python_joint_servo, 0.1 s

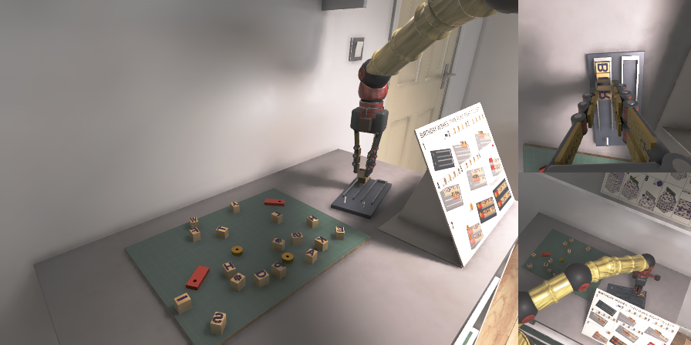R joints 42 56 15 49 -1 59 -137, 624 -529 73, -1 -1 -100, -100 -9 1, 23. Torso joints 244. Base. Camera 307 345 445, 59 -70 -40, -77 -64 -1
arm.servo_j([0.725, 0.986, 0.265, 0.853, -0.010, 1.032, -2.383])
arm.gripper.move(0.023)
torso.move(0.244)
base.move(0.000, 0.000, 0.000)

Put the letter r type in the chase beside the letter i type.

arm.servo_j([0.728, 0.992, 0.273, 0.855, -0.004, 1.010, -2.398])
arm.gripper.move(0.020)
